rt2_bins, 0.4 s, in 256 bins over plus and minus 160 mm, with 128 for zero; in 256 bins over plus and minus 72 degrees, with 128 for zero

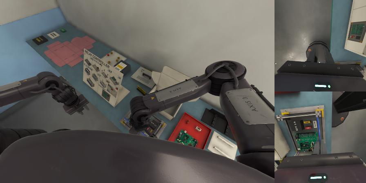R 242 27 121, 2 3 -100, -87 49 0, 1. L 289 381 147, 0 0 -100, 80 -60 0, 30. Base. Head 10 58. Camera 122 15 742, 52 9 -85, 17 -99 0

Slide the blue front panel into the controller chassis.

0 126 125 118 128 128 128 254 128 128 128 128 128 128 186 128 128 128 128 128
